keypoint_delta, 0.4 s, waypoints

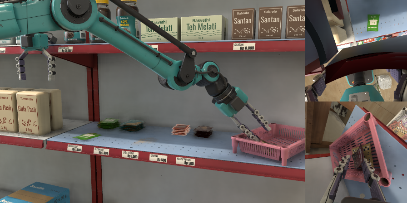R 331 245 962, 69 72 11, -71 70 -12, 36. L -411 92 1116, 0 100 0, 93 0 -37, 116. Camera 935, 0 15 99, 100 1 0

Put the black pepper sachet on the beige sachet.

R449473481524464504512499503 L500500500500500501500500501
